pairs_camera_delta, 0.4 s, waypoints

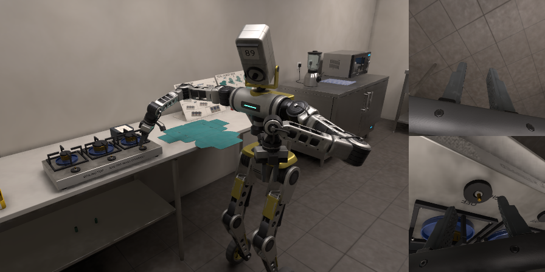R -339 32 1550, -37 84 40, -14 37 -92, 58. L 239 156 1038, 3 93 37, 100 -2 -1, 30. Base. Camera 702, -3 -93 -37

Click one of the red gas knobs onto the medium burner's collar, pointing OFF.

R: position x=+72 y=-87 z=+108 rotation rx=-2.2 ry=+4.9 rz=-12.4 | L: position x=+0 y=+0 z=+0 | base forward=+0 left=+0 turn_left=+0.0
